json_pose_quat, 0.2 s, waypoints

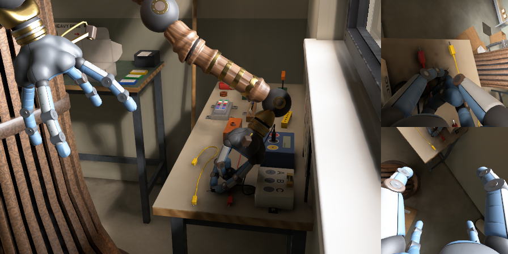R 479 -227 1179, 27 21 -94, 49 -87 -5, 195, tips 0 -110 179, 109 0 179, 0 109 179, -109 0 179. L 583 139 869, -34 -59 -73, -37 -64 68, 0, tips 0 -24 140, 14 0 181, 0 23 103, -14 0 180. Camera 1108 -756 1507, -52 75 -40, 83 55 -4
{"right": {"position": [0.479, -0.227, 1.179], "rotation": [0.070, -0.953, -0.245, -0.162], "gripper": 0.195, "thumb": [0.000, -0.110, 0.179], "index": [0.109, 0.000, 0.179], "middle": [0.000, 0.109, 0.179], "ring": [-0.109, 0.000, 0.179]}, "left": {"position": [0.583, 0.139, 0.869], "rotation": [0.353, 0.899, -0.240, -0.095], "gripper": 0.000, "thumb": [0.000, -0.024, 0.140], "index": [0.014, 0.000, 0.181], "middle": [0.000, 0.023, 0.103], "ring": [-0.014, 0.000, 0.180]}}

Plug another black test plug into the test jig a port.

{"left": {"position": [0.583, 0.139, 0.859], "thumb": [0.000, -0.035, 0.122], "index": [0.002, 0.000, 0.175], "middle": [0.000, 0.024, 0.108], "ring": [-0.002, -0.001, 0.175]}}
